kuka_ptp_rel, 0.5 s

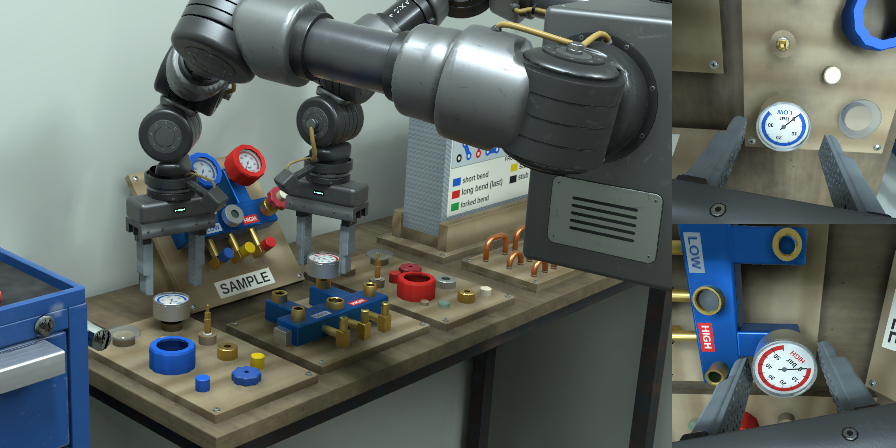R joints 105 -3 -127 87 -53 17 -95, 530 -31 71, 0 0 -100, 100 9 0, 56. L joints 99 9 -128 64 -60 23 130, 641 173 69, 0 0 -100, 32 95 0, 63. Torso joints 677. Base. Camera -340 1237 595, 53 -79 -29, -82 -57 4

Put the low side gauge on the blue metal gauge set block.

R: PTP_REL {A1 -0.17, A2 0.09, A3 0.41, A4 -0.03, A5 -0.50, A6 -0.21, A7 -7.44}
R: GRIP(43.3)
L: PTP_REL {A1 0.03, A2 0.03, A3 0.02, A4 0.07, A5 -0.01, A6 -0.03, A7 0.02}
